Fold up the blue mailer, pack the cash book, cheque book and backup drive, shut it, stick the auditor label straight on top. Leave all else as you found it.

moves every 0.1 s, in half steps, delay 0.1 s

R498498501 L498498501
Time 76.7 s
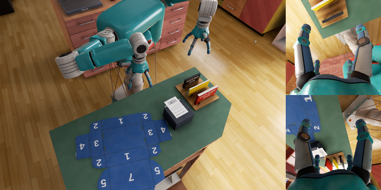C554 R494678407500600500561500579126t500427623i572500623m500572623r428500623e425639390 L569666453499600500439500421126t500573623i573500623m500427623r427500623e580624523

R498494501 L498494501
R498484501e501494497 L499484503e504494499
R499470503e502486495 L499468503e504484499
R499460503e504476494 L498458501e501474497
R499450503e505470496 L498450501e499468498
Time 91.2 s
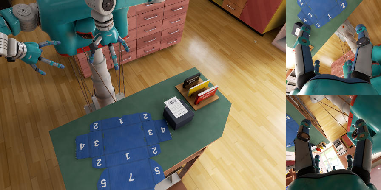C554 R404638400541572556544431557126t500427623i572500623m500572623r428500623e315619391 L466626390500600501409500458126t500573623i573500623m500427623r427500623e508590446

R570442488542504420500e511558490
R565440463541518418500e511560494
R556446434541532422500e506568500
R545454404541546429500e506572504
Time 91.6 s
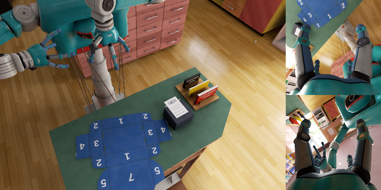C554 R420625398570518569495405530126t500427623i572500623m500572623r428500623e317631389 L466626390500600501409500458126t500573623i573500623m500427623r427500623e508591446

R533470381540558439500e505572509
R520488368542562456500e502562512
R507504368548560473500e500550513
R500516377554552485500e499536511
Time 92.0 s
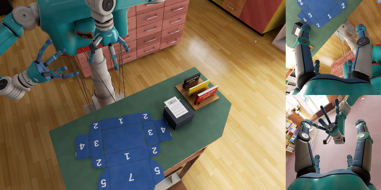C554 R428618372587465534459409511126t500427623i572500623m500572623r428500623e319645391 L466626390500600501409500458126t500573623i573500623m500427623r427500623e508590446

R496528389557542495500e501526508
R496540398560534502500e501514504
R496556404563530506500e503510501
R496572415563526512500e503510501
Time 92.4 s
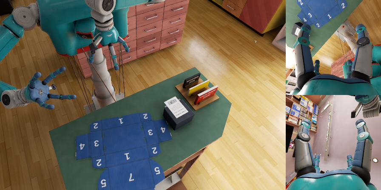C554 R427624345589457486455412487126t500427623i572500623m500572623r428500623e319651392 L466626390500600501409500458126t500573623i573500623m500427623r427500623e508590446

R495588430563520516500e501512504
R496598446561516517500e503508501
R495604461560512520500e503508501
R497602478558508520500e504508499
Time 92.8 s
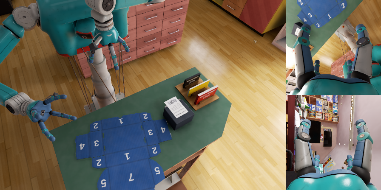C554 R427644328588480457459421454126t500427623i572500623m500572623r428500623e319653392 L466626390500600501409500458126t500573623i573500623m500427623r427500623e508590446

R495598493555502519500e503508501
R496598506555498517500
R496588514550496515500
R497572522543494513500
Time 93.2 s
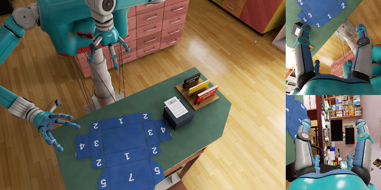C554 R426666326587511453468440426126t500427623i572500623m500572623r428500623e320654393 L466626390500600501409500458126t500573623i573500623m500427623r427500623e508591446

R499562528540492512500e502500499
R498552532535492509500e502498499
R498540532530492507500
R500532530527492503500e501506502
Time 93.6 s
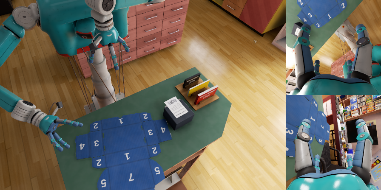C554 R426681331588531464476463410126t500427623i572500623m500572623r428500623e321655393 L466626390500600501409500458126t500573623i573500623m500427623r427500623e508590446

R500522523520492502500e501500497
R500516519516494503500
R500510517511496502500
R499504511506498500500
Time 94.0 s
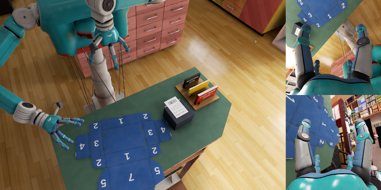C554 R426688337589538475482478404126t500427623i572500623m500572623r428500623e321656393 L466626390500600501409500458126t500573623i573500623m500427623r427500623e508591446

hold
hold
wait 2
R499496503
R499494504
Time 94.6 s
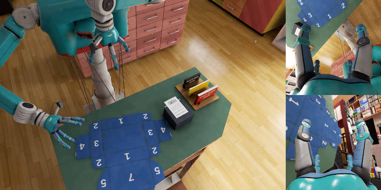C554 R426689338589539477483481403126t500427623i572500623m500572623r428500623e321656393 L466626390500600501409500458126t500573623i573500623m500427623r427500623e508591446

hold
hold
R498496501
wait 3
L492498503499502504500
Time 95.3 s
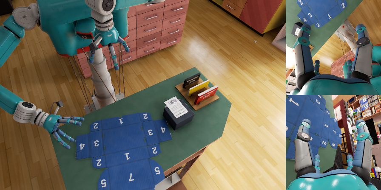C554 R426689338589539477483481403126t500427623i572500623m500572623r428500623e320656393 L466626390500600501409500458126t500573623i573500623m500427623r427500623e508591446

L484502501499504511500
L475504500500504517500e506502500
L466504499500504523500e507500502
L458502500500506530500e509502501
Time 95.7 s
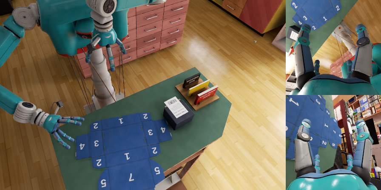C554 R426689338589539477483481403126t500427623i572500623m500572623r428500623e320656393 L462627390490600501409491460126t500573623i573500623m500427623r427500623e509591446

L449500501499506534500e511508502
L443496501497506541500e513506502
L439490500497504547500e518510502
L434480499499500551500e518512502
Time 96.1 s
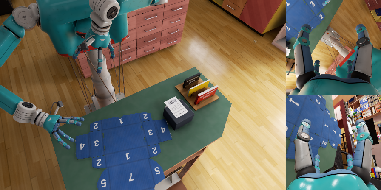C554 R426689338589539477483481403126t500427623i572500623m500572623r428500623e321656393 L450627390463593501413466464126t500573623i573500623m500427623r427500623e511592446

L433470496498496556500e520514502
L435460491498492560500e522514503
L442450484499486564500e522514503
L452442477501480565500e523514505
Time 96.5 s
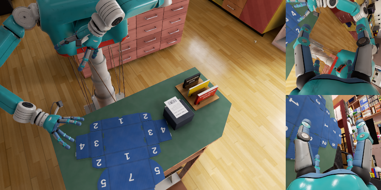C554 R426689338589539477483481403126t500427623i572500623m500572623r428500623e320656393 L435620388428569497437433462126t500573623i573500623m500427623r427500623e515594447

L465436466504474566500e522516503
L482434453506466566500e523516505
L501438441509458563500e523518505
L521446431513452557500e523518505
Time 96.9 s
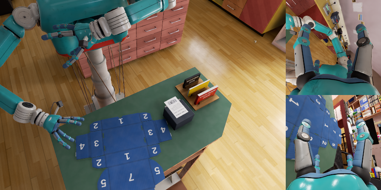C554 R426689338589539477483481403126t500427623i572500623m500572623r428500623e321656393 L428606379406529480485415450126t500573623i573500623m500427623r427500623e519597448

L538460421518448551500e518516504
L555484413520442546500e516516503
L570508410526436538500e517516505
L579536411531434527500e511518501
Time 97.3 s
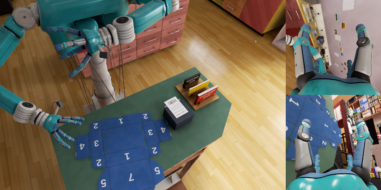C554 R426689338589539477483481403126t500427623i572500623m500572623r428500623e320656393 L438599359417501444537427443126t500573623i573500623m500427623r427500623e523601449

L582562419533436516500e501514496
L582588431537438504500e494508494
L581612447544440493500e488510489
L577628465548444486500e483512487
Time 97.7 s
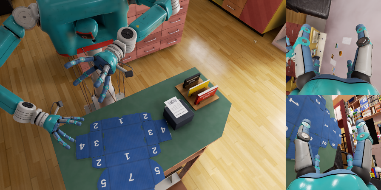C554 R426689338589539477483481403126t500427623i572500623m500572623r428500623e321656393 L457616342451514414568445452126t500573623i573500623m500427623r427500623e524603448

L571642484552452480500e477516483
L563654504555458477500e474522481
L557662523557466476500e475538477
L547666537558472478500e478558478
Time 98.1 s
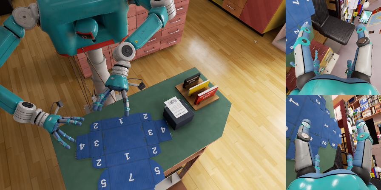C554 R426689338589539477483481403126t500427623i572500623m500572623r428500623e320656393 L473649340486554417576452456126t500573623i573500623m500427623r427500623e520607445

L537670546554476484500e477574476
L523656547543480489500e482578485
L514628542532484493500e484572491
L508600535523486498500e487564494
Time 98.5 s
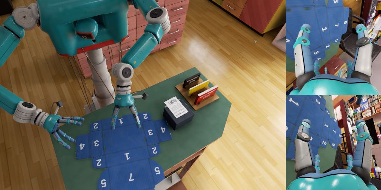C554 R426689338589539477483481403126t500427623i572500623m500572623r428500623e320656393 L480685350505580441578460452126t500573623i573500623m500427623r427500623e515622441

L504580530516488499500e492560501
L501568527513492500500e494552502
L501548521509494501500e497536503
L500534517506494500500e494526500
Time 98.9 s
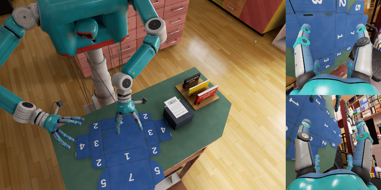C554 R426689338589539477483481403126t500427623i572500623m500572623r428500623e320656393 L481703356509587451582466454126t500573623i573500623m500427623r427500623e514634440

L500520513504496499500e496518501
L500506506502498499500
hold
hold
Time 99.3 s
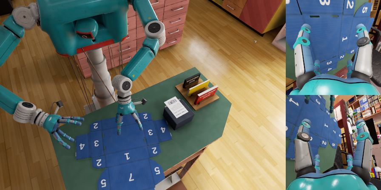C554 R426689338589539477483481403126t500427623i572500623m500572623r428500623e321656393 L481707358511588454583467455126t500573623i573500623m500427623r427500623e513638441

hold
hold
hold
L499494503
L499492503
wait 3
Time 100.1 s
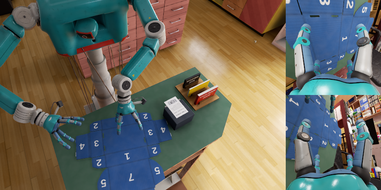C554 R426689338589539477483481403126t500427623i572500623m500572623r428500623e321656393 L481706358510588454583467455126t500573623i573500623m500427623r427500623e513638441

R499500503t500508500i492500500m500492500r508500500 L498502501t500492500i491500500m500509500r509500500
R499504503t500512500i488500500m500488500r512500500 L498506501t500488500i488500500m500512500r512500500
R499508503t500511500i489500500m500489500r511500500 L499508503t500489500i489500500m500511500r511500500
R499508503t500508499i490500499m500490499r510500499 L501506502t500491499i490500499m500510499r510500499
R501506502t500506500i490500500m500490500r510500500 L501506502t500494500i489500500m500511500r511500500
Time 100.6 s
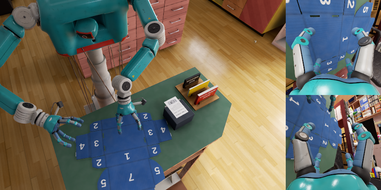C554 R426690338589539477483481403109t500438624i561500624m500561624r439500624e321657393 L481708358511588454583467455110t500562623i561500624m500439624r439500624e513639441

R501506502t500505500i489500500m500489500r511500500 L499506503t500495500i489500500m500511500r511500500
R499506503t500506500i488500500m500488500r512500500 L498508501t500495500i488500500m500512500r512500500
R499506503t500507500i489500500m500489500r511500500 L498508501t500493500i488500500m500512500r512500500
R498506501t500508500i496500500m500496500r504500500 L501508502t500492500i488500500m500512500r512500500
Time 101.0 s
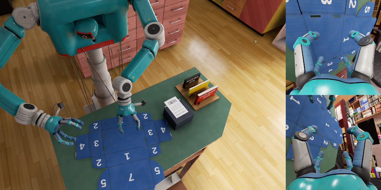C554 R426692338589539477483481403089t500446623i549500623m500549623r451500623e321658394 L481710358510588454583467455090t500554623i549500623m500451623r451500623e512640441

R498508501501500502500t500508500i496500500m500496500r504500500 L501506502t500492500i490500500m500510500r510500500
R499508503t500501500i499500500m500499500r501500500 L501506502t500492500i495500500m500505500r505500500
R499506503t500505500i485500498m500485498r515500498 L499506503500502500500t500491500i496500500m500504500r504500500
R499502503t500503500i499500500m500499500r501500500 Lt500497500i494500499m500506499r506500499
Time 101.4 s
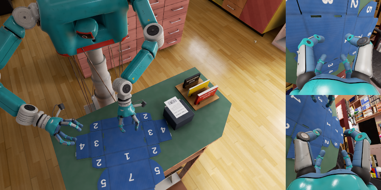C554 R426694338589540477483481403075t500454623i543500623m500543623r457500623e322659394 L481712358510588454583467455068t500544623i537500623m500463623r463500623e511641441

Rt500508499i491500499m500491499r509500499 Lt500487498i479500494m500521494r521500494
Rt500502499i505500500m500505500r495500500 Lt500495500i499500500m500501500r501500500
Rt500501500i505500500 Lt500489498i491500498m500509498r509500498
Rt500498500 Lt500501500i510500502m500490502r490500502
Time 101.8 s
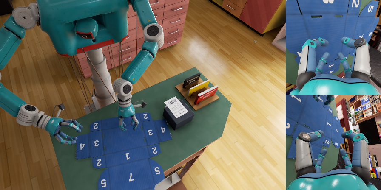C554 R426695338589540477483481403062t500460623i536500623m500536623r464500623e322660394 L481713358510588454582467454045t500533622i525500621m500475621r475500621e511642441

L498518501t500502501
L495552498t500504501
L496562499
L498540501
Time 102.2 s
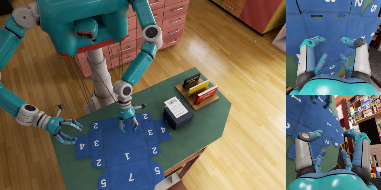C554 R426695338589540477483481403069t500458623i541500623m500541623r459500623e322660394 L481718357510588454582467454054t500534623i533500623m500467623r467500623e509646441

L501520502
L498512501
L499512503
L499518503m500499501
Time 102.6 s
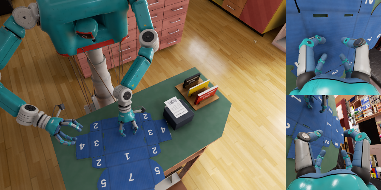C554 R426695338589540477483481403069t500458623i542500623m500541623r459500623e322660394 L481724357510588454582467454055t500534623i534500622m500466622r466500623e506650441

L501520502i501500501
Li502500502
Li503500502m500497502
Lm500496502
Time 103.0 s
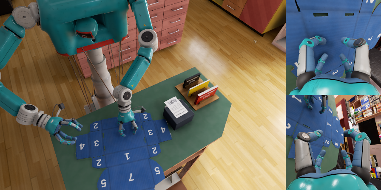C554 R426694339589540477483481403069t500458623i542500623m500541623r459500623e322660394 L480725357510588454582467454054t500534623i532500622m500468622r466500623e505650441

Li505500503m500495503
R501500497
R503502497502498499500 Li506500503m500494503
R505504496 L487518506500496500500
R504506494500498500500 L462518518500492500500i507500503m500493503
R504504494 L434518529500490500500i508500503m500491503
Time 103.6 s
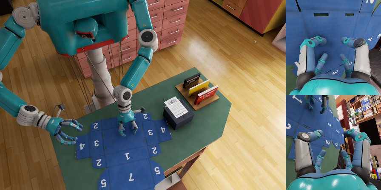C554 R426695339589540478484482403069t500458623i542500623m500541623r459500623e323661394 L480725358511588454583467455053t500534623i531500622m500469622r466500623e505650441

R503504497500498500500 L418516539499488503500i511500503m500488503
R502504499500496500500 L418516545499486503500i513500503m500486503e468506494
R504504499 L420516551501484502500i514500503m500484503
R503502497500498500500 L423516558501482504500i515500503m500483503
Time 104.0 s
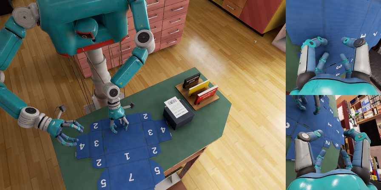C554 R427697338590540479486481403069t500458623i542500623m500541623r459500623e324663394 L467725364515588455586466463049t500534623i529500622m500472622r466500623e500650440

R503502497 L429516565501482504500i517500503m500481503
R504502499500498500500 L436518571501482502500i518500503m500480502
R504502499 L445518574503482501500i519500503m500479502
R503504497500498500500 L455520573511484507500i520500502m500478502
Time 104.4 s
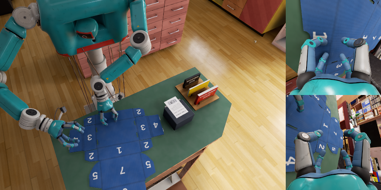C554 R428698337590540481487481403069t500458623i542500623m500541623r459500623e326664394 L453725375521588456590466474050t500534623i529500622m500471622r466500623e495651440

R503504497500496500500 L466522567524486515500i521500502m500478502
R504504499 L478524558534488520500i523500502m500477502
R504504499 L488526551540488524500i523500502m500477502
R504502499500498500500 L494528542543492525500i523500502m500477502
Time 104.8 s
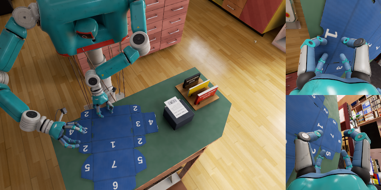C554 R429699337590540483490481402069t500458623i542500623m500541623r459500623e328666394 L447725388517594471595477480053t500534623i531500622m500468622r466500623e496653440

R504502499 L500530530540496524500i523500502
R503502497500498500500 L502528518531498517500m500483502
R503504497500498500500 L502522512515498506500i494500500m500485503
R503502497 L498520511506500498500t500492498i487500498m500509500r512500497
